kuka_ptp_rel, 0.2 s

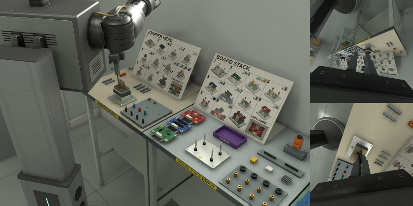R joints 94 3 -122 87 -58 6 -101, 519 -61 1019, 0 0 -100, 100 10 0, 4. L joints 62 75 -76 116 -53 23 43, 398 309 1107, 0 -71 -71, 100 0 0, 22. Torso joints 927. Base. Camera -860 -622 1774, 81 21 -54, 24 -97 -1

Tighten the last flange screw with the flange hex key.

R: PTP_REL {A1 -2.03, A2 0.80, A3 3.75, A4 -1.13, A5 -3.75, A6 -1.67, A7 19.13}
R: GRIP(0.0)
L: PTP_REL {A1 0.02, A2 -0.07, A3 -0.01, A4 -0.12, A5 -0.04, A6 0.04, A7 -0.04}
